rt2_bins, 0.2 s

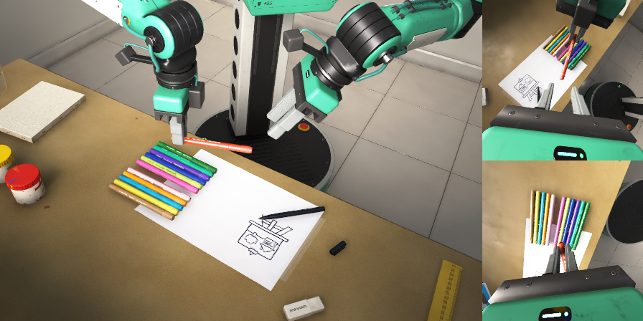R 567 -376 867, -1 1 -100, -92 40 1, 11. L 631 -216 922, -17 -53 -83, -96 27 2, 36. Camera 1176 -443 1385, -69 21 -69, 25 97 5

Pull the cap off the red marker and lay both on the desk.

0 135 140 135 129 127 140 255 127 124 127 123 126 116 172
